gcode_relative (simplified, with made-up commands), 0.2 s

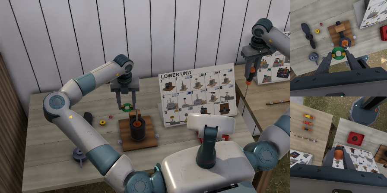R 511 -433 1200, 0 1 -100, -4 100 1, 29. L 566 170 1111, 0 0 -100, -28 -96 0, 56. Camera -557 356 2287, 69 -17 -70, -27 -96 -3

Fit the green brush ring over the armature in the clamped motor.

T1 G91 G1 X0.3 Y-0.7 Z-0.4 A0.0 B0.0 C0.0 S0.2
T2 G91 G1 X0.9 Y-23.7 Z-2.3 A-0.1 B-0.2 C5.1 S45.8
